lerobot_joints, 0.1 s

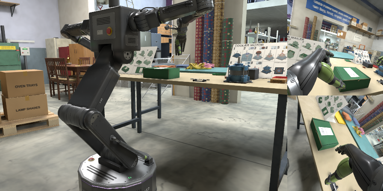R joints 121 66 -122 125 84 -46 20, 424 -204 973, 0 -4 -100, 76 65 -3, 96, tips 15 -12 123, 21 106 124, 4 106 125, -13 107 122, -28 104 102. L joints 63 94 -103 127 74 32 43, 393 243 978, 39 -83 -40, -84 -15 -51, 72, tips 15 12 123, 15 -106 124, 7 -44 74, -10 -40 66, -21 -39 59. Torso joints 396. Base. Camera -943 -1033 968, 75 63 -18, 64 -77 -1
{"right_j1.pos": 120.6, "right_j2.pos": 65.6, "right_j3.pos": -122.1, "right_j4.pos": 124.8, "right_j5.pos": 84.3, "right_j6.pos": -46.4, "right_j7.pos": 20.2, "right_grip.pos": 100, "right_thumb_x.pos": 14.8, "right_thumb_y.pos": -12.3, "right_thumb_z.pos": 122.8, "right_index_x.pos": 21.4, "right_index_y.pos": 105.7, "right_index_z.pos": 124.0, "right_middle_x.pos": 4.1, "right_middle_y.pos": 106.4, "right_middle_z.pos": 125.2, "right_ring_x.pos": -12.6, "right_ring_y.pos": 106.9, "right_ring_z.pos": 121.7, "right_little_x.pos": -28.2, "right_little_y.pos": 104.3, "right_little_z.pos": 102.3, "left_j1.pos": 63.5, "left_j2.pos": 94.4, "left_j3.pos": -102.8, "left_j4.pos": 126.8, "left_j5.pos": 73.5, "left_j6.pos": 31.5, "left_j7.pos": 42.6, "left_grip.pos": 75, "left_thumb_x.pos": 15.0, "left_thumb_y.pos": 12.4, "left_thumb_z.pos": 122.7, "left_index_x.pos": 15.4, "left_index_y.pos": -105.7, "left_index_z.pos": 123.7, "left_middle_x.pos": 6.5, "left_middle_y.pos": -44.1, "left_middle_z.pos": 73.8, "left_ring_x.pos": -9.7, "left_ring_y.pos": -40.4, "left_ring_z.pos": 66.2, "left_little_x.pos": -21.2, "left_little_y.pos": -38.9, "left_little_z.pos": 59.5, "t1.pos": 396.0, "forward.pos": 0.0, "left.pos": 0.0, "turn_left.pos": 0.0}

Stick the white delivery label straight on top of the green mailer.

{"done": true}
